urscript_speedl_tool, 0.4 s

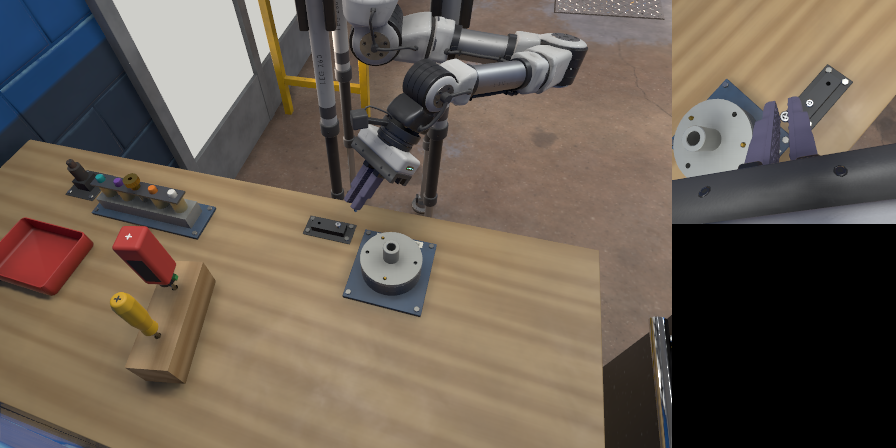R -21 574 472, -57 73 -38, -55 0 83, 10. Base. Camera 681, -8 80 59, 100 10 0

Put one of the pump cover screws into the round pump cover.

speedl(in_tool([-0.040, -0.188, -0.036, 0.49, 0.00, -0.51]), a=5)
rq_move(255)
set_base([0.000, 0.000, 0.000])
